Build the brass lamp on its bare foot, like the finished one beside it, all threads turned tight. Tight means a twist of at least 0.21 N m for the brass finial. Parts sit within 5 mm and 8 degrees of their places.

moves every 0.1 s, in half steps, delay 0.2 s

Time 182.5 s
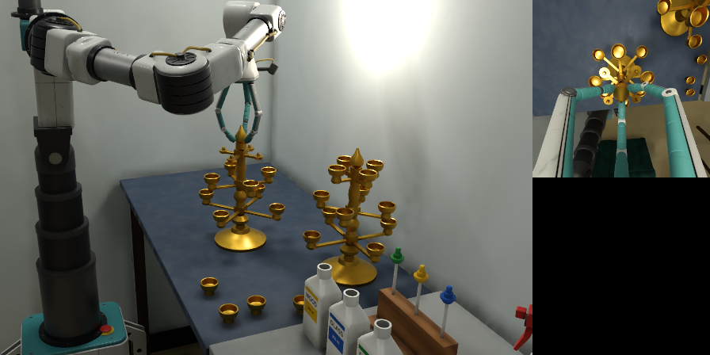C521 R487612604500600500466500406027t500480699i517509699m483511699e463560522

R496496505500654500500
R498496504500654500500t500508497i485495495m511489495
R498496504500654500500e495496492
R498496504502654499500
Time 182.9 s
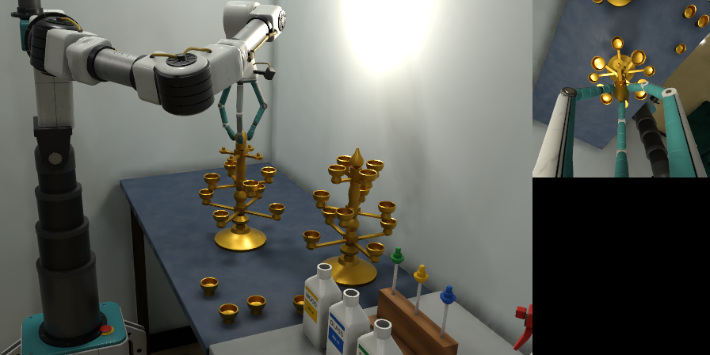C521 R487612604500600500407500462027t500480699i517509699m484511699e463560522

R498496504502654499500
R498496504502656499500
R498496504500656500500
R499494503500656500500
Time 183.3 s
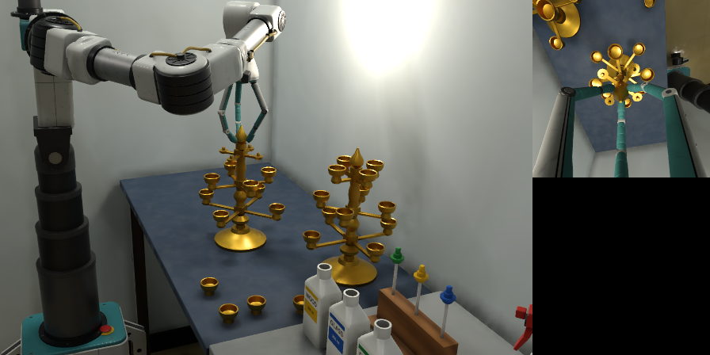C521 R486612604500600500410500543027t500479699i517509699m483510699e463560522

R499494503500638500500
R499494503500606500500
R498496501500570500500t500505499i493498498m506495498
Rt500500499i500500501m501500500
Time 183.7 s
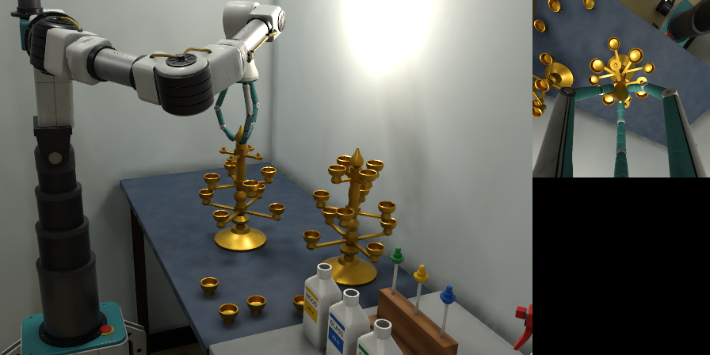C521 R486612605500600500470500596027t500479699i517509699m483510699e463560522

Rt500499500i501501500m499500500
Rt500499500i501501500m498500500
R497496502t500498500i501501499m498500499
Rt500498500m498501500
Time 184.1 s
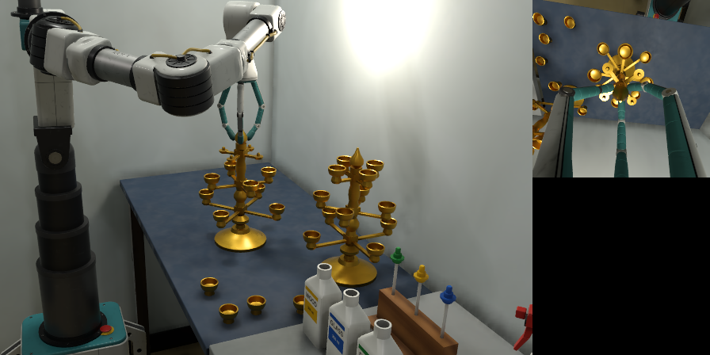C521 R487612605500600500500500600030t500477698i518509700m482511699e463561522

Rt500499500i501501500
Ri502502500m498502500
R498498501500476500500i503502500
R498498501500432500500t500499500m498501500e496494493
R498498501499390498500t500499501i501501501
